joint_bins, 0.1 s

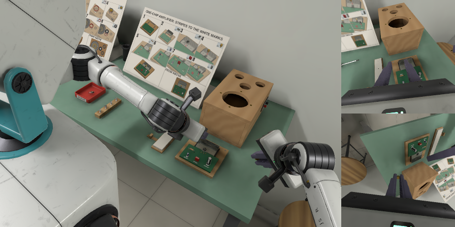R joints 72 72 -65 109 -92 59 -126, 545 -275 910, 52 38 -77, 17 83 53, 11. L joints 88 2 -92 97 -137 91 93, 538 -74 890, 71 -3 -70, -4 -100 0, 45. Torso joints 266. Base. Camera -27 -328 1469, 64 41 -65, 60 -79 9

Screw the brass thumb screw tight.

134 114 126 124 123 144 137 0 129 149 128 147 128 117 117 106 128 128 128 128
